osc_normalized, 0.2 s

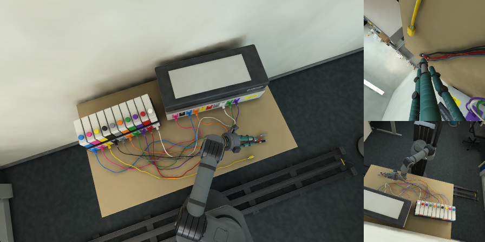R 409 -364 44, -16 -89 -43, 7 43 -90, 27. Base. Camera 315 97 1303, 26 -8 -96, -32 -95 -1

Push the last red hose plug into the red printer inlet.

[-0.025, -0.106, -0.027, 0.000, 0.000, 0.000, 0.57, 0.000, 0.000, 0.000]
